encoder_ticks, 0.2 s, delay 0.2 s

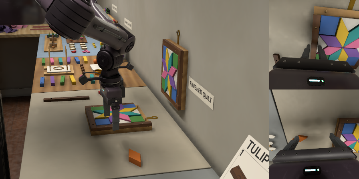R joints 49 62 -84 116 -68 -30 132, 324 -239 113, 1 0 -100, -9 100 0, 110. L joints 61 30 -103 92 -62 -26 -31, 376 103 49, 0 0 -100, 1 -100 0, 28. Torso joints 891. Base. Camera 151 -1359 600, 21 92 -32, 98 -22 1
2602,2754,1090,3364,1274,1704,3545,110,2739,2388,874,3094,1345,1750,1692,28,891,0,0,2048

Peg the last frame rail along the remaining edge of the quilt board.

2602,2755,1090,3364,1274,1704,3545,110,2754,2423,860,3129,1352,1755,1692,28,891,0,0,2048
